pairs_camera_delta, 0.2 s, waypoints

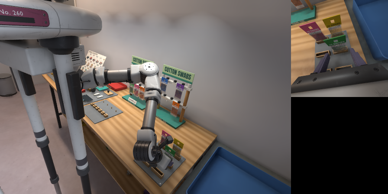R 90 287 663, 42 45 79, 70 39 -60, 65. Base. Camera 1404, 10 -89 -45

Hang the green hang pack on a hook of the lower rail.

position x=+6 y=+6 z=+11 rotation rx=+0.1 ry=+0.3 rz=-0.6 | base forward=+0 left=+0 turn_left=+0.0
